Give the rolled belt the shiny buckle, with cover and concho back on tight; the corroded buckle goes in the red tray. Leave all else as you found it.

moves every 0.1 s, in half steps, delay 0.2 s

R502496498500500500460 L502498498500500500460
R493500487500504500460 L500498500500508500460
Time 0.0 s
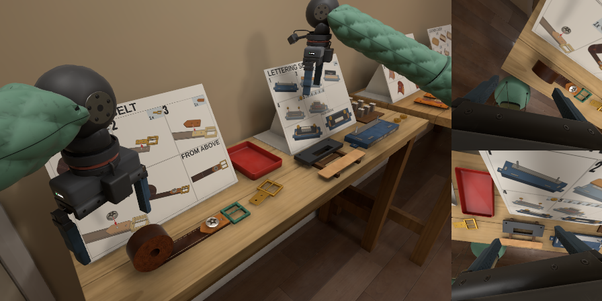C530 R566566453500600500552500586110e668564403 L453583323500600500552500586110e403542208

R480504471500510500460 L500500502500522500460
R460512451500518500460 L501504504500540500473
R444518429500528500473 L502506508500558500500
R430524414500534500500 L502510512500574500500
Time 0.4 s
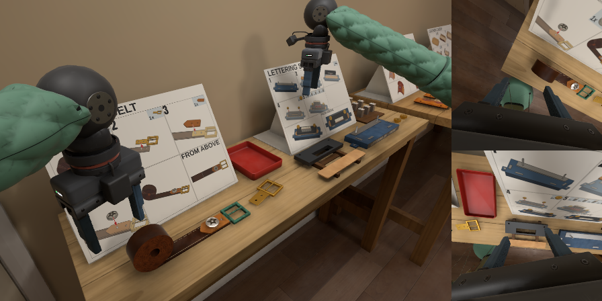C530 R562567448500600500557500582070e668564403 L453583324500600500564500577070e403543209

R420528403500538500500 L503510514502584500500e503522526
R420530401500540500500 L503512514502586500500e502522522
R417530398500542502500 L503510514500588500500e503522524
R417530398498540502500 L503512514500586500500e503526526
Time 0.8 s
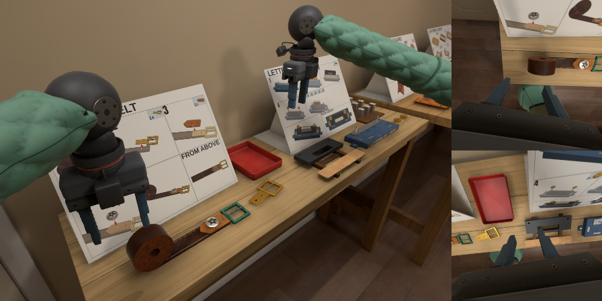C530 R546574430501600500577499564045e662560406 L453586327500600500595500531066e403547212

R417528400498540502500 L503510514500586500500e505518527
R417530396498540502500e437442524 L503512514500588500500
R420530401500540500500 L503512514502586500500
R415528396500542502500 L503508514502578500500
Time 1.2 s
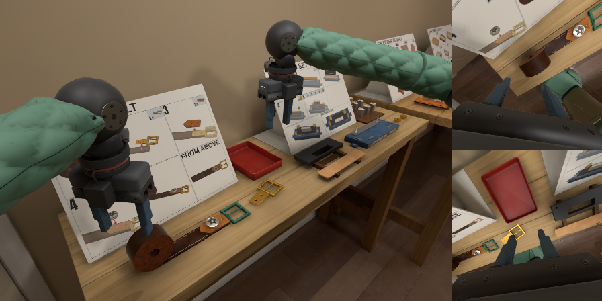C530 R530581410501600500591499540045e653552411 L454589331500600499595499469066e404550216

R412534391500544500500 L502508510500572500500
R417532398498540502500e401418517 L501504506500554502500
R419532400498540502500 L503502504500538502500
R419534400498540502500 L502500502502520500500
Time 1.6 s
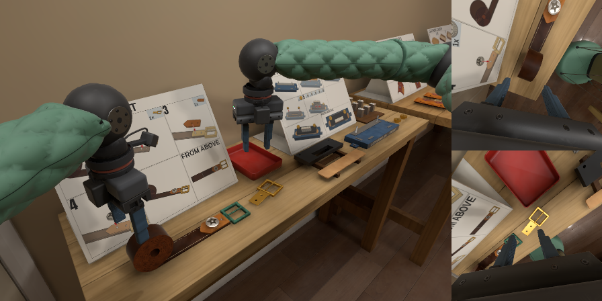C530 R514587392501600500599499515045e640540415 L454591333500600499571499430066e404553218

R420540401498540502500e375436508
R425548409500536502500e371432498
R433550419500532502500e376434491
R445544435500526502500
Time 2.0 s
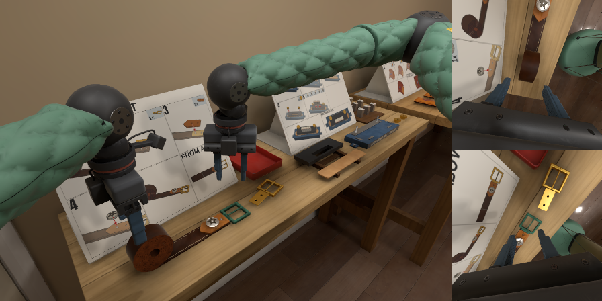C530 R498595372500600500599500487045e617524416 L454591334500600500562500421066e404554219

R463532454498518502500e423470491
R481520473498510502500e451478491
hold
hold
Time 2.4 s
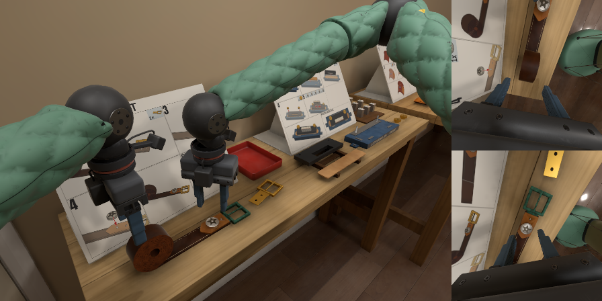C530 R488605360500600500595500470045e596511414 L454592334500600500562500422066e404554220

R500496498500500500500
hold
hold
hold
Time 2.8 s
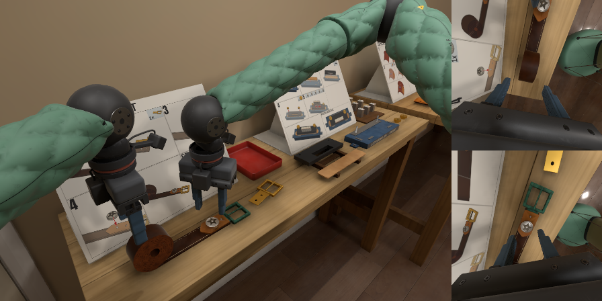C530 R487605360500600500595500469045e595510413 L454591334500600500562500422066e404554219

hold
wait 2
R502494498 L501496496
R501494496
L501496496
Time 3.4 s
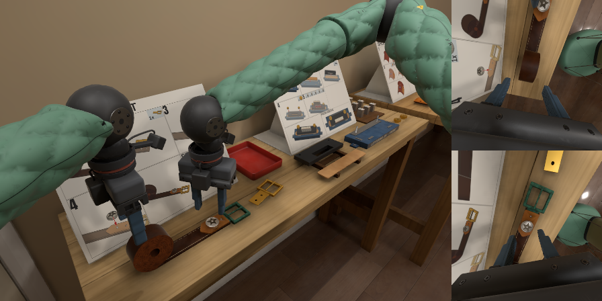C530 R487605360500600500595500469045e595510413 L454591334500600500562500422066e404554219

hold
L502496498
hold
R502512500 L504508499
R504534501 L506526501500502500500
R505550503e473496497 L504546501
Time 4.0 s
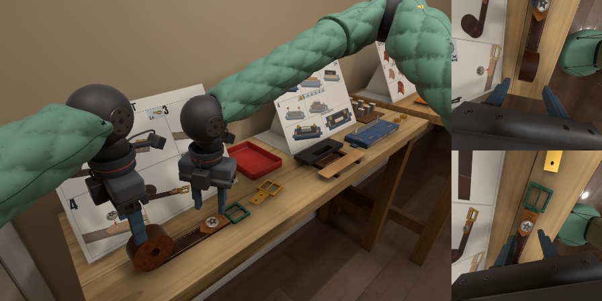C530 R487605360500600500595500469045e595510413 L454591334500600500562500422066e404554219

R504546501e470486494 L502556500
R502530498 L502552498
R501514496 L502540498
R502504498 L502526498
